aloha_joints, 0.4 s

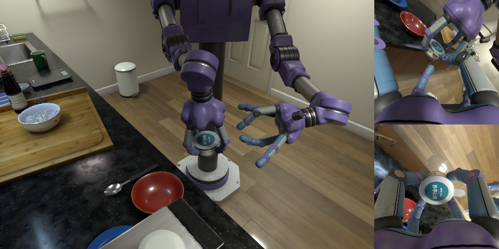R joints 63 -11 42 58 -144 24, 739 -98 121, -11 10 -99, 72 69 -1, 77, tips 0 -47 179, 46 -1 179, -1 50 179, -50 2 179. L joints 52 2 41 113 -115 130, 744 21 158, -3 -96 -27, -1 -27 96, 26, tips 0 23 179, 146 0 157, 0 -22 179, -146 0 157. Camera 1368 -166 644, -81 1 -58, 3 100 -2
[0.903, 0.028, 0.723, 1.979, -2.005, 2.276, 0.13, 0.000, 0.023, 0.179, 0.146, 0.000, 0.157, 0.000, -0.022, 0.179, -0.146, 0.000, 0.157, 1.103, -0.196, 0.731, 1.019, -2.509, 0.417, 0.39, 0.000, -0.047, 0.179, 0.046, -0.001, 0.179, -0.001, 0.050, 0.179, -0.050, 0.002, 0.179]

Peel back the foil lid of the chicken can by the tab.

[0.900, 0.005, 0.707, 1.958, -1.973, 2.280, 0.13, 0.000, 0.023, 0.178, 0.146, 0.000, 0.157, 0.000, -0.023, 0.179, -0.146, 0.000, 0.157, 1.103, -0.196, 0.732, 1.021, -2.512, 0.419, 0.32, 0.000, -0.018, 0.167, 0.007, 0.000, 0.161, 0.000, 0.009, 0.160, -0.009, 0.000, 0.161]
